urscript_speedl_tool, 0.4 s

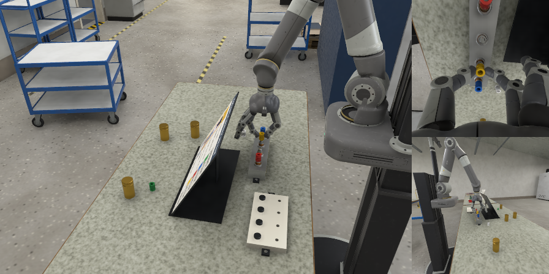R 208 744 1200, -1 100 0, -98 0 19, 16, tips 0 -21 176, 30 95 177, 0 18 178, -30 95 177. Base. Camera 854, -1 54 84, 100 2 0

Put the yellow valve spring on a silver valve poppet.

speedl(in_tool([0.000, 0.000, 0.031, 0.00, 0.00, 0.00]), a=5)
rq_move(254)
set_thumb([0.000, 0.000, 0.000])
set_index([0.000, 0.000, 0.000])
set_middle([0.000, 0.000, 0.000])
set_ring([0.000, 0.000, 0.000])
set_base([0.000, 0.000, 0.000])
